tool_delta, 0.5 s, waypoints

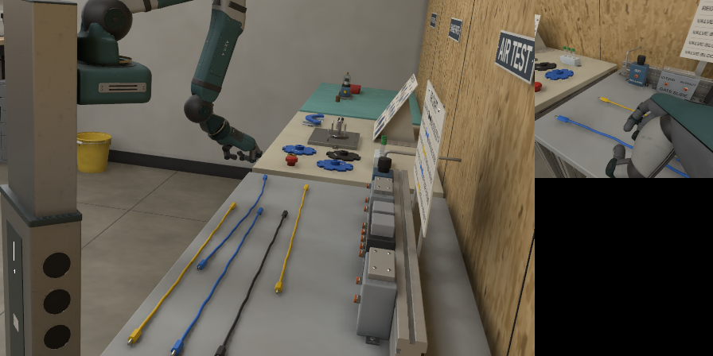R -32 477 1765, 3 83 56, 100 1 -8, 14, tips 17 27 106, 18 67 107, 6 43 74. Base. Camera 582, 2 28 96, 100 -9 0

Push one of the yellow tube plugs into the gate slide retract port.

R376468459485497522499t500500500m500500500 B500500500
